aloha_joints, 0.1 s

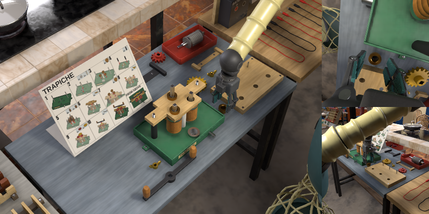R joints 119 24 53 122 -78 -57 3, 576 -5 39, 1 1 -100, 99 -14 1, 60. Torso joints 581. Base. Camera 43 1128 1407, 40 -52 -75, -80 -61 0
[2.078, 0.423, 0.926, 2.129, -1.361, -0.987, 0.059, 0.54, 0.581, 0.000, 0.000, 0.000]

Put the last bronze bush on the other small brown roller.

[2.076, 0.419, 0.923, 2.128, -1.366, -0.984, 0.063, 0.54, 0.581, 0.000, 0.000, 0.000]
